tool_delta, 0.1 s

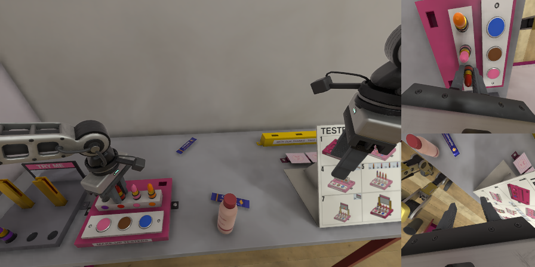R 275 240 228, 0 100 0, 52 0 85, 56. L -231 425 273, -1 100 0, -27 0 -96, 19. Base. Camera 492, 0 60 80, 100 0 0

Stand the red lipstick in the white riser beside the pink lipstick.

R500500500500500500500 L500500500500500500518
